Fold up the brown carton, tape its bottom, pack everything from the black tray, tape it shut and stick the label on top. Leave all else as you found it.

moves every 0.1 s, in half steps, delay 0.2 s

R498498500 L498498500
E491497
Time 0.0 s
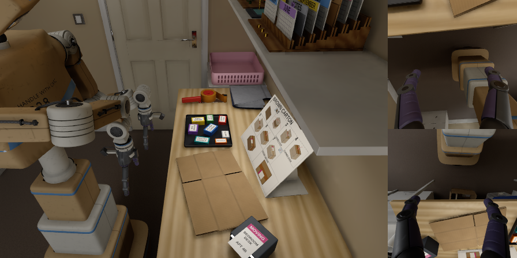C537 R436676407500600500507500600126t500426646i500574647e426582361 L441689482500600500493500400126t500575646i500426647e379651501

E469490
E447483
E438480
E451484
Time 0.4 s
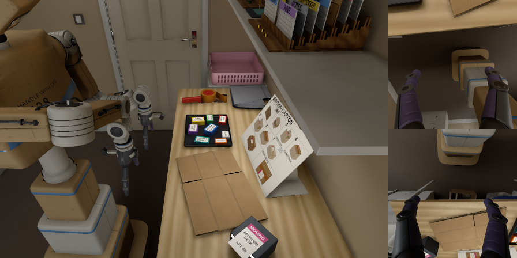C537 R436677407500600500507500600126t500426646i500574647e426582361 L441689482500600500493500400126t500575646i500426647e379651501

hold
hold
hold
hold
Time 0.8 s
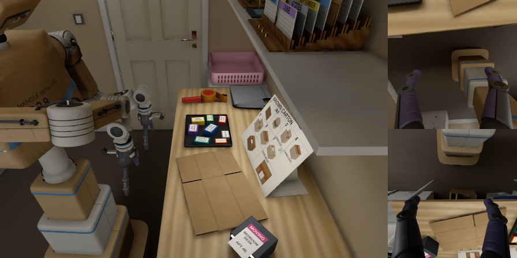C537 R436677407500600500507500600126t500426646i500574647e426582361 L441689482500600500493500400126t500575646i500426647e379651501

L498496498
hold
R498496496t500503500i500497500 Lt500497500i500504500
R503490488506502496500t500512500i500488500 L504496500504508494500t500488500i500512500
R512480475511506491500 L514496499507518487500t500488500i500512500
R529466452523510482500t500510499i500490499 L528494500512534475500t500490500i500511500
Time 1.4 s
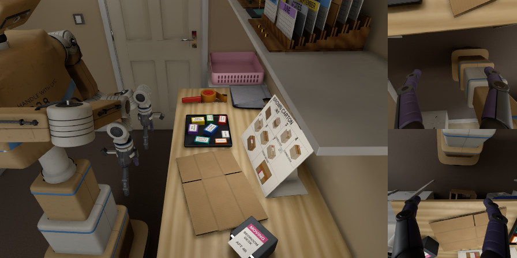C537 R437676406501600501507499600121t500431647i500569647e426582359 L441689482501600501491501400122t500570646i500432647e379651501

R544450431534516476500t500507500i500490500 L544492501518550465500t500493500i500511500
R551436416538522475500t500506500i500489500 L552490501523562458500t500495500i500511500
R552430414539528477500t500505500i500488500 L554488500525566454500t500495500i500511500
R549426417533532480500t500506500i500489500 L556482500525568456500t500494500i500511500
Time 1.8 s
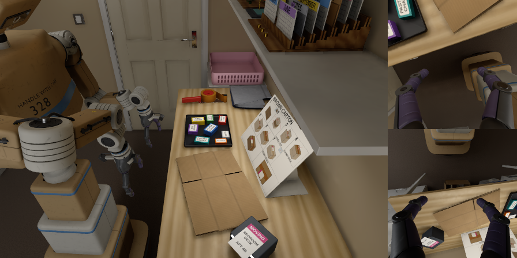C537 R447665392519595524519472594093t500443646i500553647e420579331 L453687482530595510457523413092t500557646i500448647e379650509

R547422419529538486500t500507500i500489500 L558476498527568458500t500493500i500511500
R545418423524542492500t500508500i500488500e435474426 L560466496531568460500t500492500i500511500
R543418425520546499500t500508500i500488500 L558462494534568462500t500492500i500512500
R545414427518546501500t500508500i500488500 L553454490536570464500t500492500i500512500
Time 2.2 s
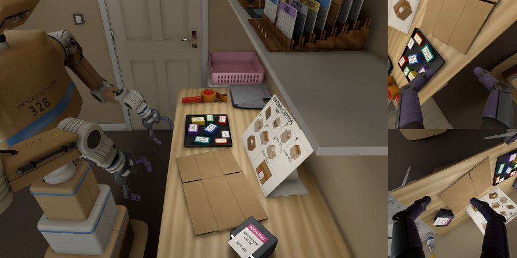C537 R457650377535587534537454581073t500451646i500541647e405576308 L464683481557582508435551444073t500549646i500459647e385644527

R547414427516546503500t500508500i500488500 L549450487536568466500t500492500i500512500
R549414427516542503500t500508500i500488500 L545444485540568467500t500492500i500513500
R551414426516540501500t500512500i500487500 L541438483544568467500t500489500i500513500
R549420431518536499500t500512500i500493500 L535436480544566469500t500488500i500506500
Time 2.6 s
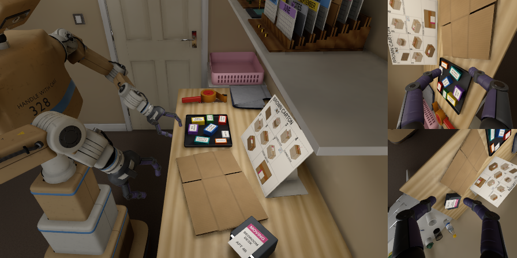C537 R467633361544584532561446558049t500461646i500526647e397570301 L476672478577564495436577495049t500539646i500474647e401626542

R550422433518534497500t500512500i500494500 L531432478546566471500t500487500i500506500
R539438449516526495500t500513500i500496500 L524434476548564471500t500487500
R526458466510518497500t500502499i500495498e496486500 L520436475550564471500t500497499i500505499
R513476483506510498500t500509497i500484494 L514438473550564473500t500491496i500516494
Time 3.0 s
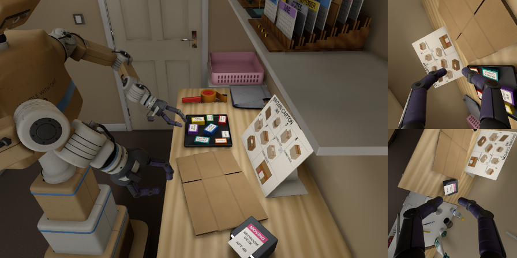C537 R478618347553579531571439535024t500477646i500518647e393567300 L483659473582551477464580548024t500523647i500482647e406615547

Rt500502499i500498499 L510442475550562475500t500497499i500504499
Rt500509498i500491497 L507446478550562475500t500491498i500509496
Rt500513495i500486493 L505454480550562475500t500488497i500513494
Rt500499502i500507503 L503460482552562474500t500500502i500493503e520446505
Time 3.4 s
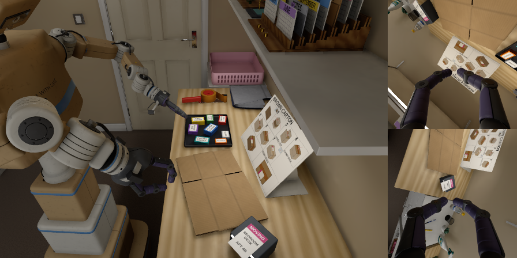C537 R480615345555578531572437530009t500483644i500509644e393565300 L486647467577548458508558581008t500516644i500492644e409605550

Rt500495503i500512505 L503466488552562474500t500505503i500488505
L504472494552562474500i500488504
L504480498552562474500
L504484504552562474500
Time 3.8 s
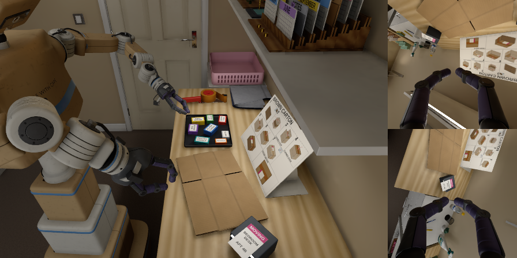C537 R480615345555578531572437530014t500484646i500514646e393565300 L487640464565553445554519582013t500516646i500486646e412594551

L507488512552562472500
L509490517552562472500
L509490519552560474500
L507486518553558476500
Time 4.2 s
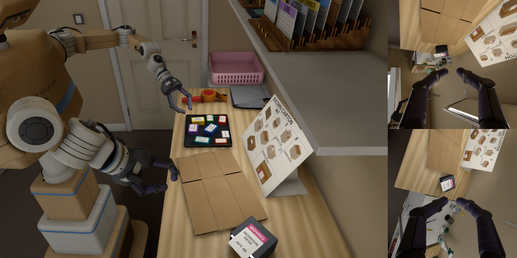C537 R480615345555578531572437530016t500483646i500516647e392565300 L488639465550563441585479549016t500517646i500484647e416586548

L503484514551554477500e528444466
L499484510541544481500
L496486506529530488500
L496488502516516493500
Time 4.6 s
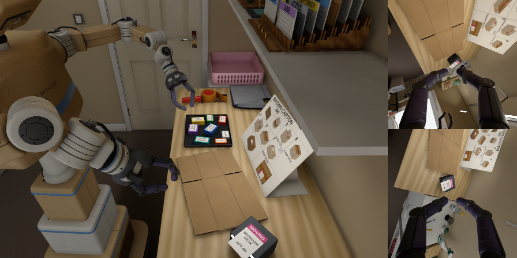C537 R480615345555578531572437530016t500483646i500516647e392566300 L489637469540575448589455503016t500517646i500484647e421576543

hold
hold
hold
hold
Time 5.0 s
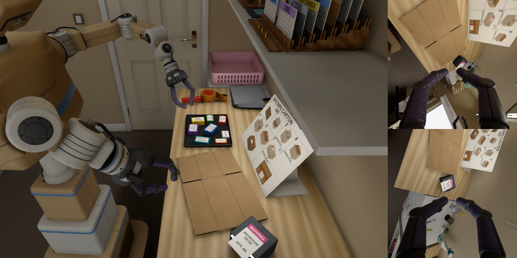C537 R480615345555578531572437530016t500483646i500516647e392566300 L489636469538578450588453494016t500517646i500484647e422574541

R496496500
R494496500 L494496500
hold
R496496502
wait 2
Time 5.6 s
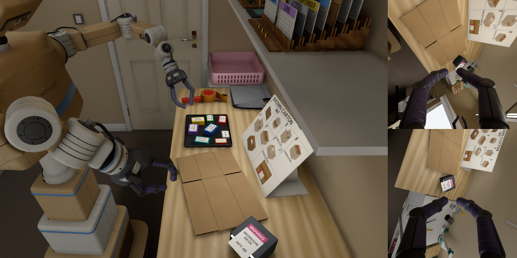C537 R479615345555578531572437530016t500483646i500516647e392566300 L489635469538578450588453494016t500517646i500484647e422574542

B501499503
B507496514
B516490531
B524485547
B529482558
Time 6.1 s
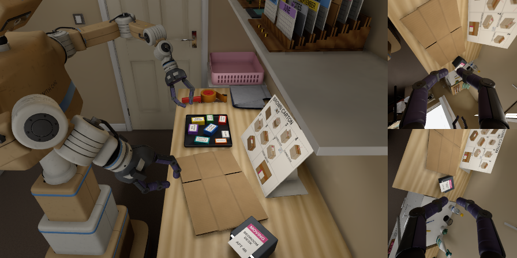C537 R485614349554578533570437534016t500483646i500516647e401566299 L489635473541578452588452498016t500517646i500484647e420574542

B532481563
B533481564
L494494503500500500500 B528484555
B521487542
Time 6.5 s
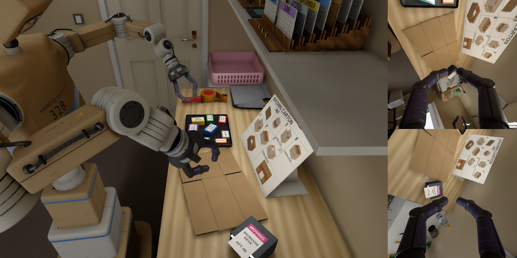C537 R514615367546578543563437546016t500483646i500516647e436566302 L494636489549578461587453515016t500517646i500484647e412574544

B513492525
hold
hold
L496498501
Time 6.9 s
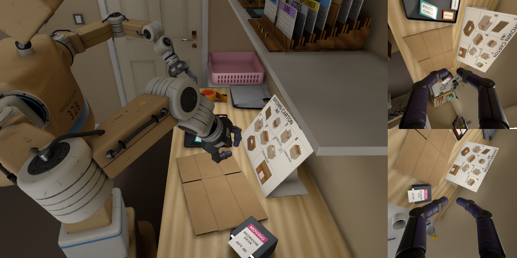C537 R522615374543578546560437550016t500483646i500516647e451566305 L494635495551578464586453520016t500517646i500484647e407574545

hold
hold
hold
hold
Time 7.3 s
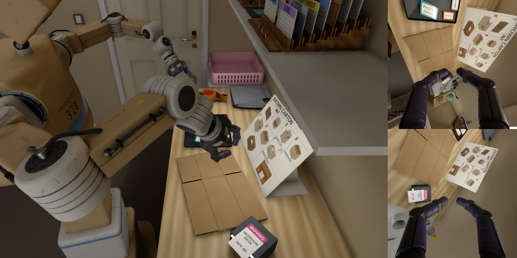C537 R521615374543578546560437550016t500483646i500516647e452566305 L493635495551578464586453520016t500517646i500484647e408574545

hold
hold
hold
hold
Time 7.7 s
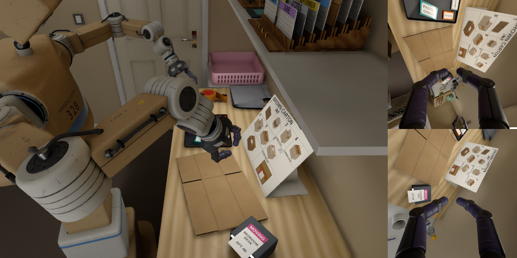C537 R521615374543578546560437550016t500483646i500516647e451566305 L493635495551578464586453520016t500517646i500484647e408574545

R498502501e507512506 L498504500
R496512501e509528506 L496512499e505526497
R496522499e509542506 L496522501e504542499
R496532499e509552506 L496534501e505552497
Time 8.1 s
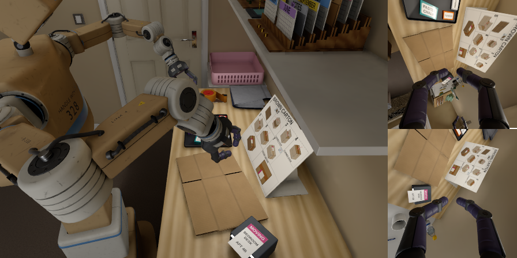C537 R521616374543578546560437550016t500483646i500516647e452569305 L493637495551578464586453520016t500517646i500484647e408576545

R498540501e511560507 L498540500e505556495
R498550501e511564507 L498552500e507562498
R498542501e507552506 L498542500e505550497
R496538499e507550506 L496538501e502550499
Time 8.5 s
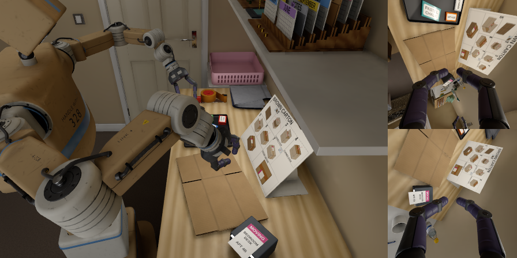C537 R521625374543578546560437550016t500483646i500516647e453581305 L493646495551578464586453520016t500517646i500484647e408588545

R496536499e507548506 L496536501e502548499
R496534501e507544506 L498534500e505542497
R498530501e506540508 L498530500e507538496
R498534501e506544508 L498534500e505544497
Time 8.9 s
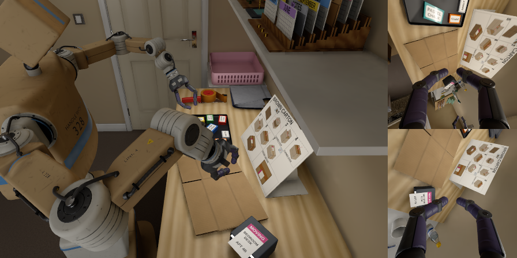C537 R521633374543578546560437550016t500483646i500516647e454591306 L493654495551578464586453520016t500517646i500484647e408597545

R498542500e507554506 L496544501e504552499
R496546499e507556506 L496546501e504556499
R496540501e507550506 L498540500e507552498
R496540501e507550506 L498540500e507550498
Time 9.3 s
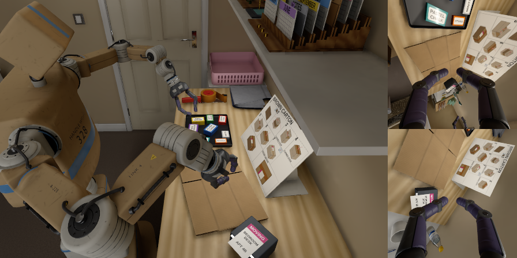C537 R521644374543578546560437550016t500483646i500516647e454601306 L493665495551578464586453520016t500517646i500484647e408607545

R498540501e508552508 L498540500e507550498
R498542500e508554508 L496542499e504550499
R498544500e509554506 L496544499e504554499
R498544501e507554506 L498544501e507554498
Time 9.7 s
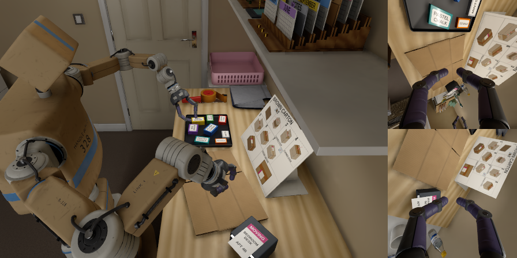C537 R521652374543578546560437550016t500483646i500516647e455612306 L493673495551578464586453520016t500517646i500484647e409618545

R498542501e507552506 L498542501e507554498
R496544501e509556506 L498542500e507554498
R496542501e508556508 L498540500e507554498
R496540501e508554508 L496542499e507554498
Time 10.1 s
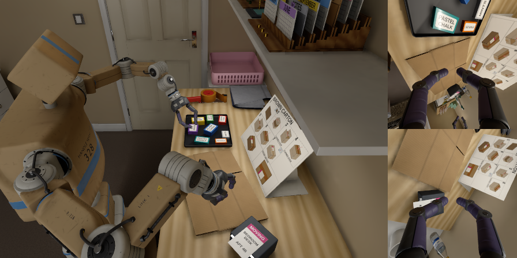C537 R521662374543578546560437550016t500483646i500516647e456624307 L493682495551578464586453520016t500517646i500484647e409629545

R498534500e508550508 L496538499e507550498
R498526500e510544511 L498526500e507544498
R496518499e510534511 L498516500e509534496
Re506518508 L498504500e507518496
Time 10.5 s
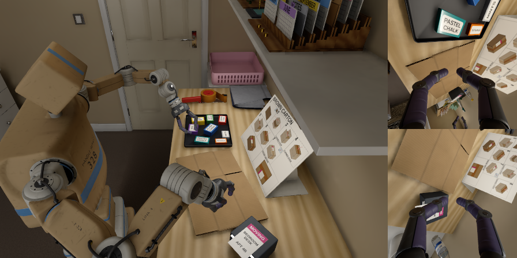C537 R521670374543578546560437550016t500483646i500516647e457634308 L493691495551578464586453520016t500517646i500484647e410640546

hold
hold
hold
hold
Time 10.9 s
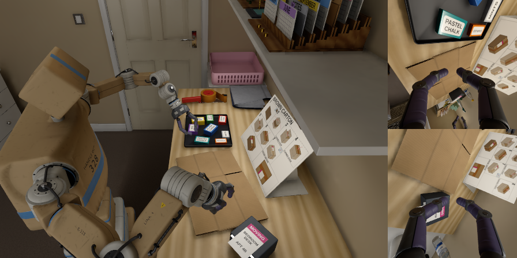C537 R521670374543578546560437550016t500483646i500516647e457636308 L493691495551578464586453520016t500517646i500484647e410642545

R507506512501506496500 L498502500
R516516527502514490500 L498504500
R532534549504526484500 L500510498498500500500
R544546564506534477500 L500516498
R552554576505540472500e531544559 L502518499499502498500
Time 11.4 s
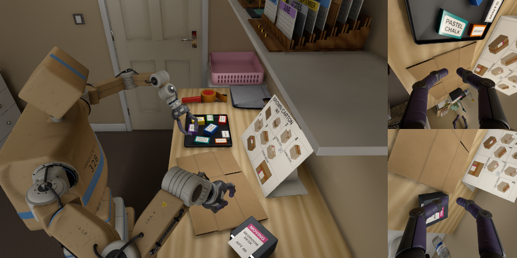C537 R524673378550575543560434545016t500483646i500516647e459640311 L494692495551578464586453520016t500517646i500484647e410643545

R551558580503542470500 L503516497499502498500
R544564572500536467500 L503516497
R532570555494526466500 L503516495500500500500
R510562509492502471500e488538491 L503516495502500500500
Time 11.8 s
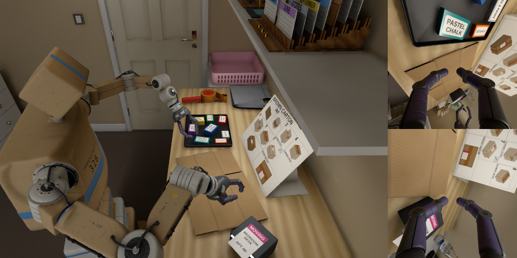C537 R536685393573563528557422528016t500483646i500516647e465650325 L495696494551577462586453520016t500517646i500484647e410645545

R488554462492478482500 L504516493504500501500
R471536421498460501500 L502516490
R460526402499454520500 L502518492
R453520403498458541500 L503520495
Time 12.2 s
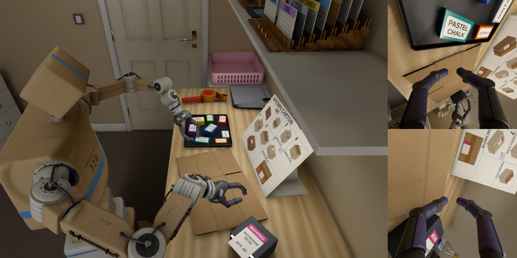C537 R538698393580553528544416533016t500483646i500516647e460654315 L496700493551578463586453519016t500517646i500484647e412647543

R451520414496468550500 L505520495500498500500
R460516437496480544500 L505516497
R471512456494486532500 L502510499
R485504478496492518500
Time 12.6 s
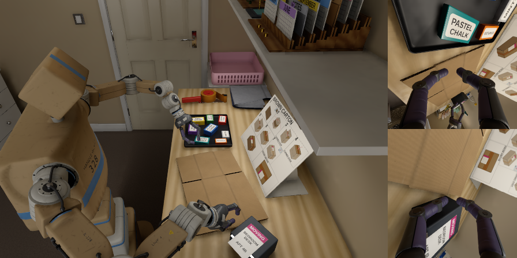C537 R528703375554572544554430547016t500483646i500516647e453647303 L497705492551578464586453520016t500517646i500484647e413649542

R494498492498498508500
hold
hold
R497506503 L499506498
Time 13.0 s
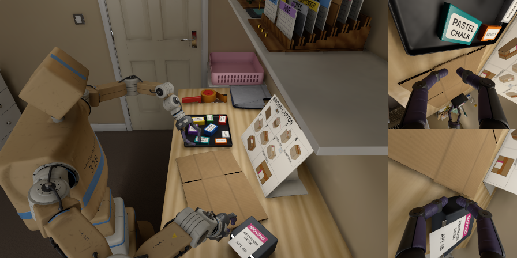C537 R526705371544578545560437550016t500483646i500516647e453646303 L498706492551578464586453520016t500517646i500484647e413649542

R497518505 L499518496
R496532509e506510510 L500532492
R495536513 L501538488
R495530513 L499532485
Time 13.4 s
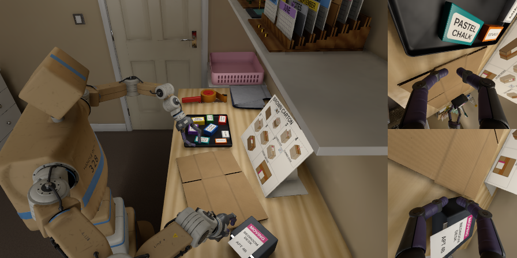C537 R525708371543578545560438550016t500483646i500516647e454647304 L498709491551578464586453520016t500517646i500484647e413651541

R493524513 L499522485
R493512513 L501512488
R493506513 L500506490
R495500511 L500502490
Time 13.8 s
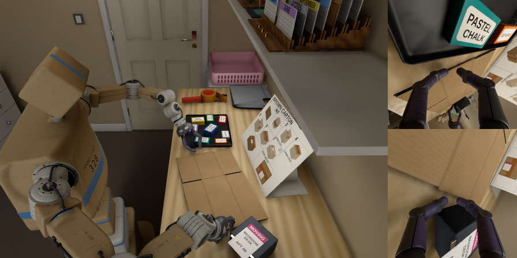C537 R525714374543578545560438550016t500483646i500516647e454649306 L498715488551578464586453520016t500517646i500484647e414655539

R495496511 L500500492
R495494511 L500498492
R496490509 L498498493
R495484511 L498496491
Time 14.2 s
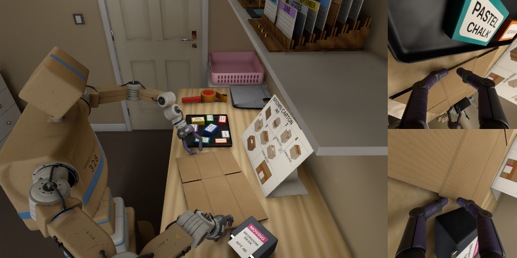C537 R524715376543578545560438550016t500483646i500516647e455650306 L499716487551578464586453520016t500517646i500484646e415655538

R495478511t500502500
R495474513
R495472513t500504499 L500496490i500498501
R496468516t500505499
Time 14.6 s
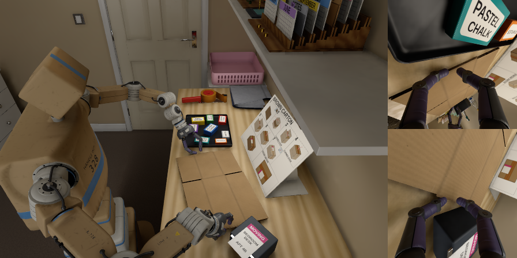C537 R524712377544578544560438551019t500480647i500516647e455649307 L499717487551579465586453520015t500517646i500485646e415655538

R494466515t500506499 L498494489
R494464517t500507499 L498494491
R493460519504498501500t500507498 Li500497502
R492458523505498503500t500507498
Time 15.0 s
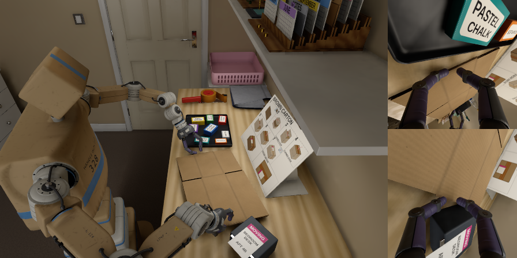C537 R524707377544578544560438551019t500481647i500516647e456646307 L499717487551579465586453520015t500517646i500485646e415655538

R493454527507496504500 L498494489
R493452531509494506500t500506498
R492448535510494509500 L501494488
R488448540510494509500 L501494486i500496502
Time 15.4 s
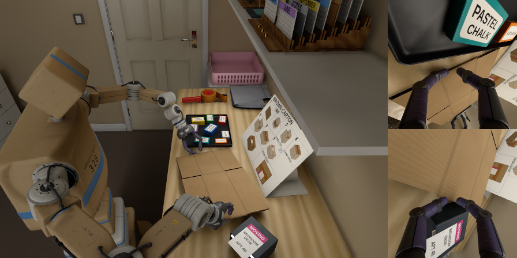C537 R523698379542578546560438551016t500483646i500516647e457643308 L499717488551579466586453520015t500517646i500485646e415655538

R487450546510494509500
R487452553512492509500e522480530 L500494484
R489452545510494509500t500501500e516474527
R487454544510494509500e520480529 Li500497501
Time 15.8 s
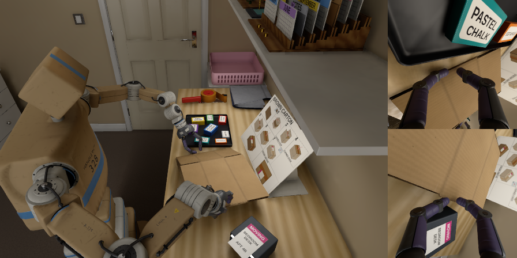C537 R522688386536578552561439550012t500487645i500516647e460638312 L499716487551578465586453520016t500517646i500484647e415655538

R487458544509492506500t500499501e520484529
R487466544506486501500t500498501 Li500497501
R486476540501482496500t500497501
R485484538496476489500 L499496498
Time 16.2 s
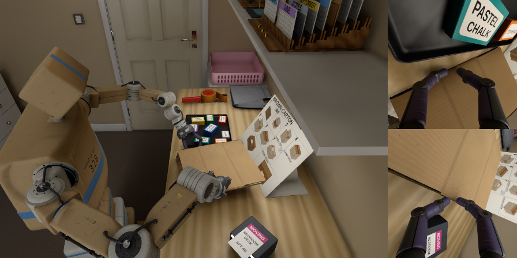C537 R520680395529576558562439550012t500487645i500516647e463634317 L499716487551578464586453520016t500517646i500484647e415655538

R485488538495470485500t500496501
R484490539494468484500t500495502
R485492538494470484500t500494502 L498498500
R484492539494472484500t500495502
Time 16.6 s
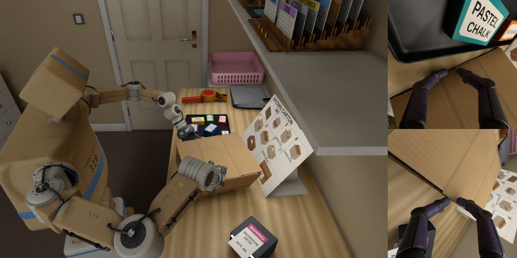C537 R518676402524575561546436561012t500488645i500516647e465632321 L499716487551578464586453520017t500517646i500483647e415655538

R486490540494474484500
R486492542495478486500 L496498501i500498500
R486494542494482490500
R487498538496486493500t500501500 L498498501
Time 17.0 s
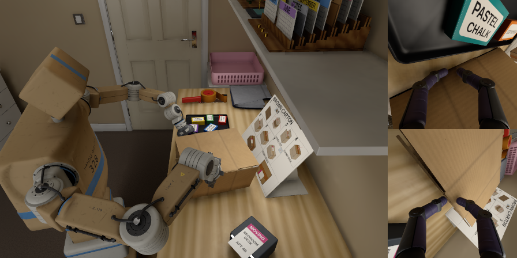C537 R515675411520576562526435572018t500481647i500516647e467630327 L499716487551578464586453520017t500517646i500483647e415655538

R487502536497490497500 L498496501
R489506530t500501499 L497498503
R490508524498500501500t500501499 Li500499501
R492508515t500501499i500496499 L498498501
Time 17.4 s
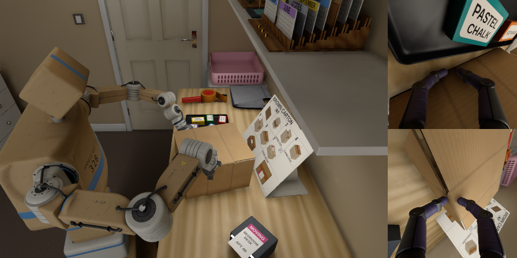C537 R513675419517577561516436575020t500482647i500519647e469629333 L499716487551578464586453520017t500517646i500483647e415655539

R494508509498500501500t500502500
R497508503t500505499i500490497 Li500499500
Rt500506498i500488496 Li500499500
Li500500499
